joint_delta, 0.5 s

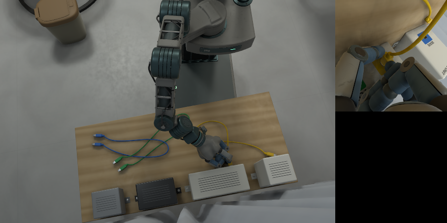R joints 63 -54 63 89 -52 -2 -56, 656 39 55, 44 73 -52, 25 45 85, 7, tips 0 -28 162, -23 0 96, 0 -2 147, 15 0 125. Torso joints 561. Base. Camera 818 -160 1211, -32 -4 -95, 4 100 -5

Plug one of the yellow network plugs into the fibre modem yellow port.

R499501500498501503500509t500490499i500500503m500499500r501500500 B500500500
